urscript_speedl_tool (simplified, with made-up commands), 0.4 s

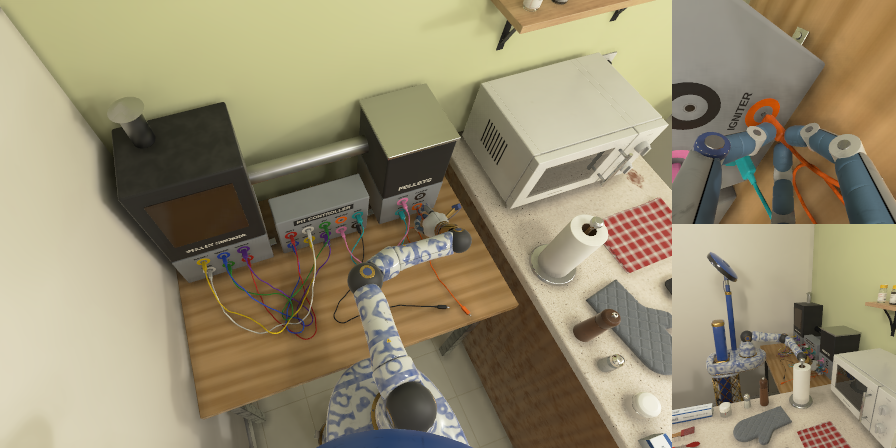R 284 1283 756, -26 65 72, 21 76 -61, 9, tips 0 -17 147, 9 4 145, -9 4 145. Base. Camera 1335, -1 87 49, 100 1 0

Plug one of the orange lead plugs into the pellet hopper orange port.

speedl(in_tool([0.001, 0.000, 0.000, 0.00, 0.00, 0.00]), a=5)
rq_move(237)
set_thumb([0.000, 0.011, -0.002])
set_index([-0.027, -0.015, -0.017])
set_middle([0.039, -0.014, -0.022])
set_base([-0.001, 0.000, 0.000])
